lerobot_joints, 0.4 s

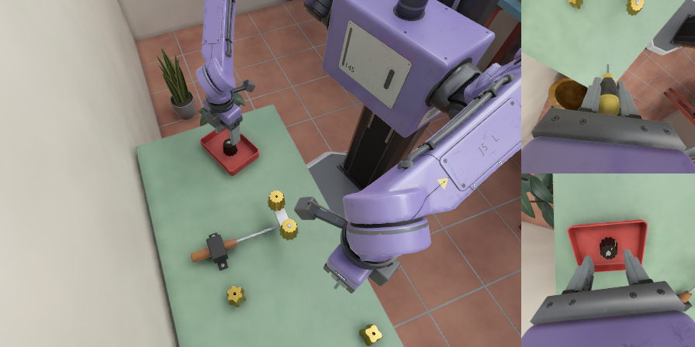R joints 136 27 35 108 -35 -66 55, 477 -160 86, -1 0 -100, -21 98 0, 54. L joints 157 15 2 78 14 -96 128, 536 339 296, -2 1 -100, -99 -17 1, 28. Torso joints 675. Base. Camera 713 376 823, -27 -43 -86, -81 58 -3
{"right_j1.pos": 136.3, "right_j2.pos": 26.7, "right_j3.pos": 35.0, "right_j4.pos": 107.8, "right_j5.pos": -34.7, "right_j6.pos": -65.8, "right_j7.pos": 54.7, "right_grip.pos": 58, "left_j1.pos": 157.3, "left_j2.pos": 15.3, "left_j3.pos": 1.8, "left_j4.pos": 77.8, "left_j5.pos": 13.8, "left_j6.pos": -96.4, "left_j7.pos": 127.5, "left_grip.pos": 30, "t1.pos": 675.2, "forward.pos": 0.0, "left.pos": 0.0, "turn_left.pos": 0.0}

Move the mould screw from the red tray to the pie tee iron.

{"right_j1.pos": 135.8, "right_j2.pos": 26.5, "right_j3.pos": 34.5, "right_j4.pos": 108.1, "right_j5.pos": -35.7, "right_j6.pos": -64.6, "right_j7.pos": 54.5, "right_grip.pos": 58, "left_j1.pos": 157.4, "left_j2.pos": 15.3, "left_j3.pos": 1.8, "left_j4.pos": 77.8, "left_j5.pos": 13.8, "left_j6.pos": -96.4, "left_j7.pos": 127.5, "left_grip.pos": 0, "t1.pos": 675.3, "forward.pos": 0.0, "left.pos": 0.0, "turn_left.pos": 0.0}
